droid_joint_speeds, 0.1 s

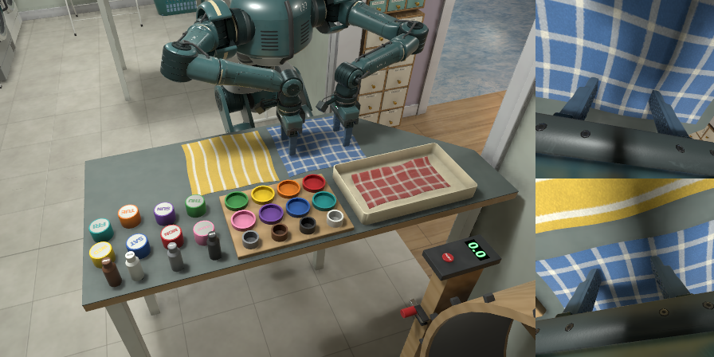R joints 103 38 -113 116 -86 73 -3, 388 -134 20, -1 -1 -100, -98 19 1, 69. L joints 85 22 -92 101 85 -87 -23, 420 38 16, -1 0 -100, -98 20 1, 70. Torso joints 292. Base. Camera 1304 -638 822, -67 32 -67, 44 90 -2

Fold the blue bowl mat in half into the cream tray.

[-0.02, -0.01, -0.01, 0.00, -0.02, -0.02, 0.01, 0.37, -0.03, 0.00, -0.02, -0.01, -0.04, 0.03, 0.00, 0.36, 0.000, 0.000, 0.000, 0.00]
